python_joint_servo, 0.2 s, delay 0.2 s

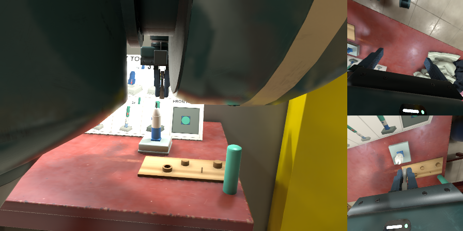R joints 84 30 -74 74 -98 101 52, 556 -181 177, -2 0 -100, -17 -99 0, 13. L joints 91 46 -64 111 -79 115 -112, 399 196 294, 0 0 -100, 0 100 0, 110. Torso joints 333. Base. Camera -99 -166 301, 96 -7 -28, -6 -100 3
right.servo_j([1.464, 0.521, -1.300, 1.289, -1.709, 1.761, 0.913])
right.gripper.move(0.013)
left.servo_j([1.595, 0.801, -1.115, 1.937, -1.374, 2.005, -1.960])
left.gripper.move(0.110)
torso.move(0.333)
base.move(0.000, 0.000, 0.000)

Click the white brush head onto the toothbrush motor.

right.servo_j([1.480, 0.446, -1.310, 1.175, -1.728, 1.746, 0.874])
right.gripper.move(0.000)
